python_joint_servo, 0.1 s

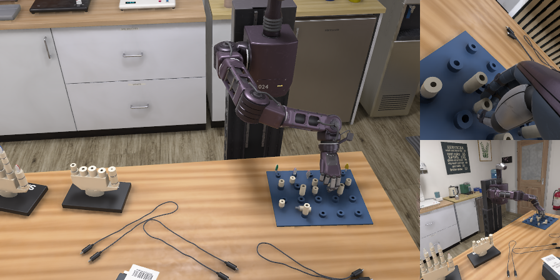R joints 90 -3 -108 91 53 -80 106, 489 135 897, 0 0 -100, 100 -6 0, 10, tips 13 29 103, 20 52 105, 4 50 104, -9 34 52, -18 33 47. Torso joints 650. Base. Camera 1408 -350 1877, -77 7 -63, 9 100 0
arm.servo_j([1.578, -0.044, -1.879, 1.591, 0.918, -1.401, 1.857])
arm.gripper.move(0.010)
arm.move_thumb(0.013, 0.029, 0.103)
arm.move_index(0.020, 0.052, 0.105)
arm.move_middle(0.004, 0.050, 0.104)
arm.move_ring(-0.009, 0.034, 0.052)
arm.move_little(-0.018, 0.033, 0.047)
torso.move(0.650)
base.move(0.000, 0.000, 0.000)

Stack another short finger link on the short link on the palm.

arm.servo_j([1.576, -0.044, -1.880, 1.590, 0.920, -1.401, 1.856])
arm.gripper.move(0.000)
arm.move_thumb(0.015, 0.041, 0.099)
arm.move_index(0.019, 0.045, 0.103)
arm.move_middle(0.004, 0.045, 0.102)
arm.move_ring(-0.009, 0.034, 0.051)
arm.move_little(-0.018, 0.033, 0.046)
